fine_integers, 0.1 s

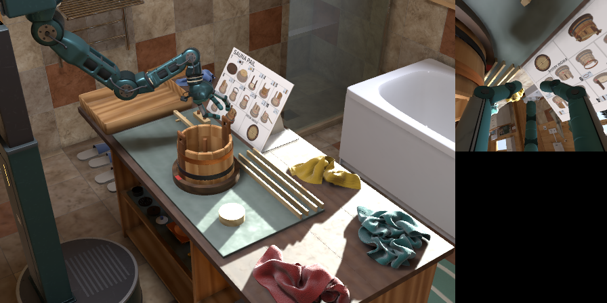R 600 -267 1029, 58 -27 -77, 82 21 53, 38, tips 0 -27 152, 23 13 152, -24 14 152. Base. Camera -473 -1922 2184, 46 69 -56, 83 -56 -1
59966,-26666,102888,16254,18556,2435,3753,0,-2726,15231,2302,1329,15192,-2369,1368,15225,0,0,0

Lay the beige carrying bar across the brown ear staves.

61050,-25483,100993,18908,15596,2715,3815,0,-2782,15229,2326,1339,15197,-2367,1389,15220,16,0,-4
